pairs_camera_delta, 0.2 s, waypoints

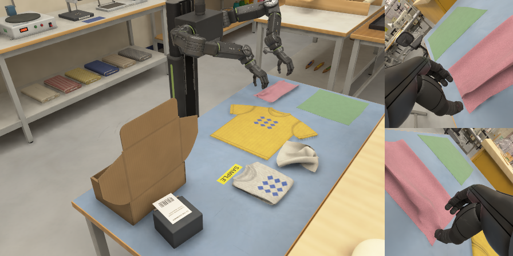R 370 -233 1838, 7 85 52, 84 24 -50, 39, tips 13 14 104, 17 65 105, 3 65 105, -10 65 102, -23 67 91. L 532 -322 1962, 7 85 52, -71 -32 62, 39, tips 13 -13 105, 17 -65 106, 3 -66 106, -11 -66 102, -23 -68 92. Base. Camera 882, -4 -84 -55

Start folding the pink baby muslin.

R: position x=+5 y=-9 z=-1 rotation rx=-0.4 ry=-8.0 rz=-5.1 grip=-1 thumb thumb_x=+0 thumb_y=+0 thumb_z=+0 index index_x=+0 index_y=+0 index_z=+0 middle middle_x=+0 middle_y=+0 middle_z=+0 ring ring_x=+0 ring_y=+0 ring_z=+0 little little_x=+0 little_y=+0 little_z=+0 | L: position x=+0 y=-16 z=-2 rotation rx=+0.1 ry=-0.7 rz=-0.1 thumb thumb_x=+0 thumb_y=+0 thumb_z=+0 index index_x=+0 index_y=+0 index_z=+0 middle middle_x=+0 middle_y=+0 middle_z=+0 ring ring_x=+0 ring_y=+0 ring_z=+0 little little_x=+0 little_y=+0 little_z=+0 | base forward=+0 left=+0 turn_left=+0.0
